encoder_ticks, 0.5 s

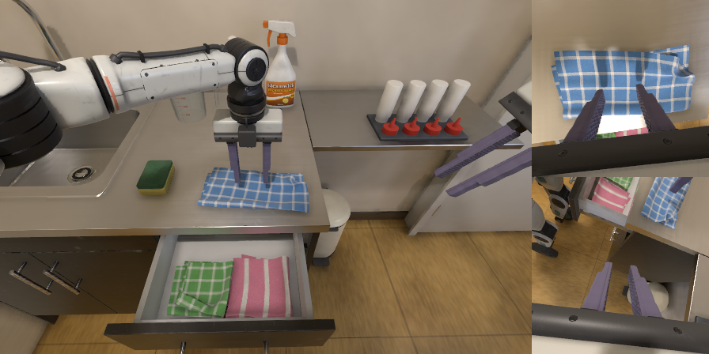R joints 70 75 -56 98 113 -90 102, 442 -320 1061, 7 51 -86, 97 17 18, 28. L joints 94 8 -98 62 97 -85 -126, 551 34 960, 0 0 -100, 0 -100 0, 53. Torso joints 400. Base. Head 0 46. Camera 150 0 1371, 70 0 -72, 0 -100 0
2850,2898,1413,3159,3338,1029,3209,28,3114,2138,933,2758,3150,1080,611,53,400,0,0,2048,2048,2570

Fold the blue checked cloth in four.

2850,2902,1415,3157,3338,1020,3199,28,3111,2134,934,2757,3147,1080,592,53,400,0,0,2048,2049,2569
